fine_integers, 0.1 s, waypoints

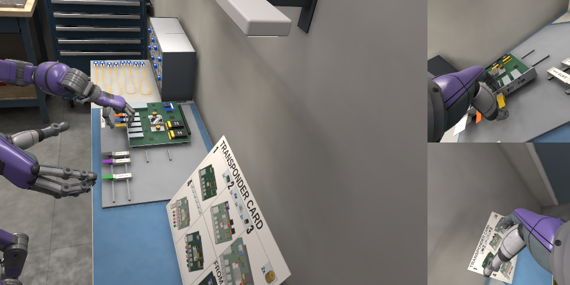R 421 -356 414, 86 43 -27, 35 -89 -30, 96, tips 15 -12 123, 21 106 124, 4 106 125, -13 107 122. L 515 234 49, 18 0 -98, -98 -1 -18, 49, tips 15 -15 124, 21 -78 125, 7 -80 125, -10 -40 66. Base. Camera 487 -845 815, 28 74 -61, 96 -27 11
42107,-35600,41378,-21814,-1524,-15406,9600,1495,-1204,12306,2111,10565,12424,395,10633,12532,-1254,10669,12162,51500,23421,4918,-21322,21214,-1983,4920,1510,-1492,12412,2119,-7837,12502,680,-7986,12467,-992,-4026,6580,0,0,0

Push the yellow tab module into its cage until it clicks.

42125,-35590,41372,-21830,-1514,-15389,9600,1492,-1201,12307,2112,10562,12425,393,10631,12533,-1256,10666,12164,51526,23439,5422,-21344,21301,-1822,4928,1535,-1546,12391,2376,-7841,12503,714,-8060,12509,-991,-4037,6534,17,2,-1
